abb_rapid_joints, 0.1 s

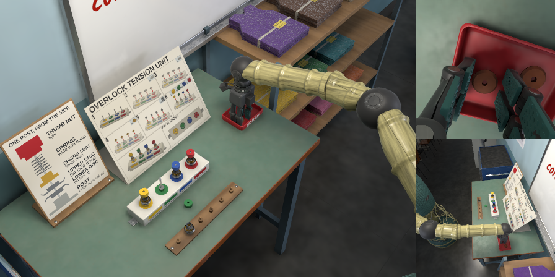R joints 102 21 53 49 -59 -74 4, 1010 -257 24, 0 0 -100, 27 -96 0, 37. Torso joints 588. Camera 32 509 1291, 56 -36 -75, -55 -84 -1
MoveAbsJ [102.2,21.3,52.7,49.1,-59.0,-74.1,3.6], vmax, fine, tool0;
g_MoveTo 37.1;
Set_torso [587.8];

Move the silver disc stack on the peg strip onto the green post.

MoveAbsJ [103.1,21.8,54.3,49.5,-60.0,-75.8,4.1], vmax, fine, tool0;
